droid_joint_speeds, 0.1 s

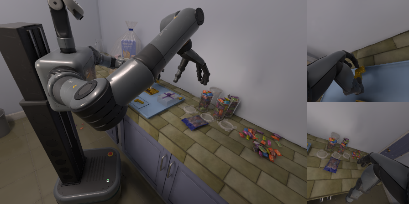R joints 81 78 -44 97 -98 88 -143, 566 -205 1119, 1 0 -100, 100 0 1, 96, tips 17 -11 123, 29 104 124, 6 105 125, -18 105 121. L joints 23 63 -28 101 29 -92 90, 582 451 811, -1 1 -100, -47 -88 0, 17, tips 17 -23 108, 26 -68 109, 6 -45 65, -14 -43 57. Torso joints 544. Base. Camera 304 -714 1345, 19 82 -54, 98 -17 8

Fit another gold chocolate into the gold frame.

[-0.02, 0.01, 0.00, 0.01, 0.00, -0.02, 0.00, 0.00, 0.000, 0.000, 0.000, 0.000, 0.000, 0.000, 0.000, 0.000, 0.000, 0.000, 0.000, 0.000, -0.51, 0.53, 0.29, 0.48, 0.44, 0.93, -0.95, 0.98, 0.000, 0.000, 0.000, 0.000, 0.000, 0.000, 0.000, 0.000, 0.000, 0.000, 0.000, 0.000, 0.005, 0.000, 0.000, 0.00]
